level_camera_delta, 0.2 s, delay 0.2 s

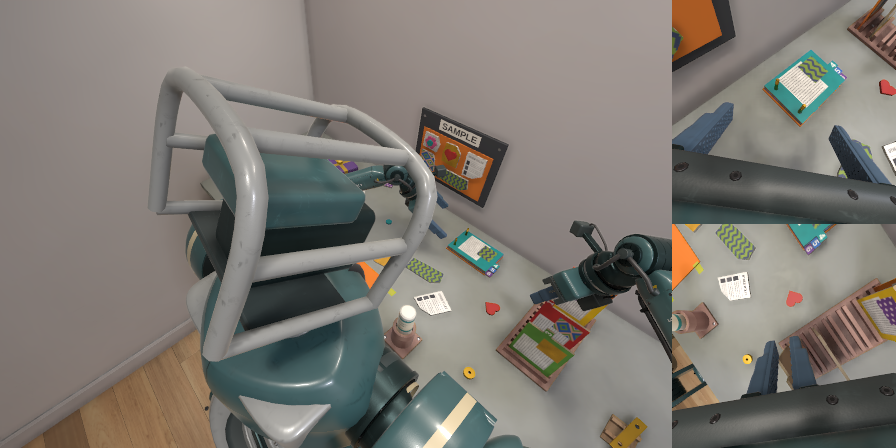R 382 590 335, -22 94 26, 94 13 31, 15. L 273 690 646, 68 71 -18, -25 0 -97, 110. Base. Camera 774, -3 73 68, 100 4 0

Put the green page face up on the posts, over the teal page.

R509503449498467493500 L500500500 B500500500
